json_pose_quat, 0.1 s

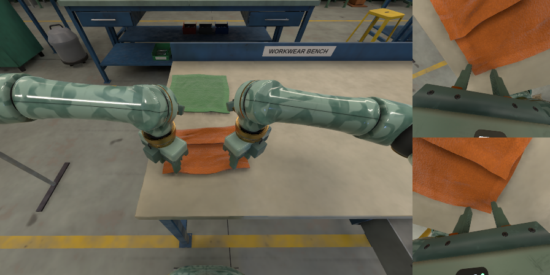R 431 -98 855, 0 1 -100, 60 -80 0, 44. L 418 101 855, 0 2 -100, -58 -81 -1, 42. Base. Head 0 52. Camera 186 0 1264, 62 0 -78, 0 -100 0
{"right": {"position": [0.431, -0.098, 0.855], "rotation": [0.003, -0.949, -0.316, -0.003], "gripper": 0.044}, "left": {"position": [0.418, 0.101, 0.855], "rotation": [0.008, -0.952, 0.307, 0.000], "gripper": 0.042}, "base": [0.000, 0.000, 0.000], "head": [-0.001, 0.899]}

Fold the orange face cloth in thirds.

{"right": {"position": [0.429, -0.096, 0.854], "rotation": [0.002, -0.972, -0.237, -0.003]}, "left": {"position": [0.415, 0.099, 0.854], "rotation": [0.008, -0.974, 0.227, 0.001]}}
